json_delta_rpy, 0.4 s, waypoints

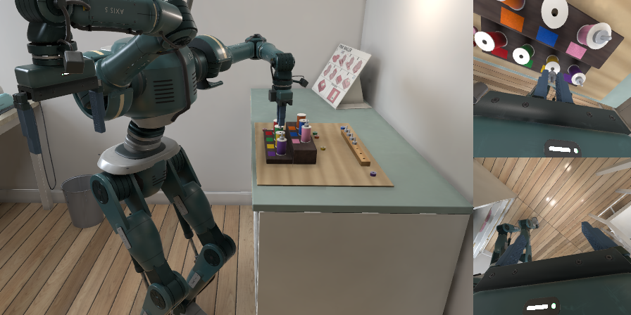R 340 -486 338, 0 0 -100, 0 -100 0, 110. L 277 352 123, 0 0 -100, 70 -71 0, 16. Base. Camera 934 -822 568, -54 74 -40, 81 59 0

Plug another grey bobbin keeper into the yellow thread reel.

{"left": {"position": {"x": 1.4, "y": -0.2, "z": -10.0}, "rotation": {"roll": 0.1, "pitch": -0.1, "yaw": -0.1}, "grip": 0.10}, "base": {"forward": -0.1, "left": 0.2, "turn_left": 0.0}}
